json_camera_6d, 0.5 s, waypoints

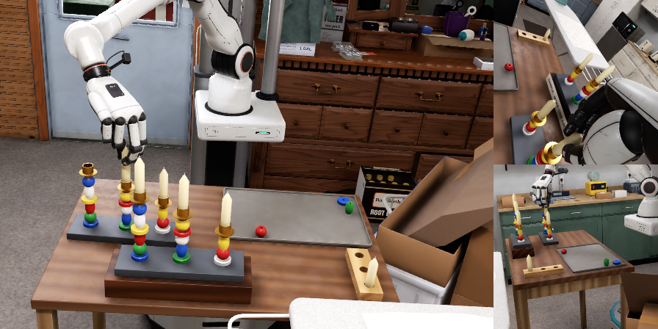R -299 -25 1418, -7 90 42, 72 34 -60, 11, tips 22 50 177, 34 81 177, 8 83 178, -15 61 79, -31 60 72. Camera 874, 8 -89 -45
{"arm": {"position": [-0.299, -0.025, 1.418], "rotation": [0.686, -0.260, 0.679, 0.724, 0.338, -0.602], "gripper": 0.011, "thumb": [0.022, 0.050, 0.177], "index": [0.034, 0.081, 0.177], "middle": [0.008, 0.083, 0.178], "ring": [-0.015, 0.061, 0.079], "little": [-0.031, 0.060, 0.072]}}

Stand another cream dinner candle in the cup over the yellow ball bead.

{"arm": {"position": [-0.300, -0.014, 1.423], "rotation": [0.686, -0.261, 0.679, 0.724, 0.339, -0.602], "gripper": 0.000, "thumb": [0.022, 0.061, 0.174], "index": [0.033, 0.079, 0.177], "middle": [0.008, 0.076, 0.175], "ring": [-0.015, 0.061, 0.079], "little": [-0.030, 0.059, 0.073]}}
